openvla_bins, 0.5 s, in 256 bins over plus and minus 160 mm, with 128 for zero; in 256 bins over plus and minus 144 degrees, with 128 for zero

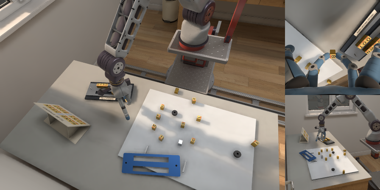R -91 30 813, 8 58 81, -45 -71 55, 126, tips 18 -98 131, 18 104 128, -18 15 149, -18 -14 149. Camera 758, -8 -57 -82

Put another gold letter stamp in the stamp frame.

64 83 167 130 140 145 255 128 128 128 128 128 128 128 128 128 128 128 128
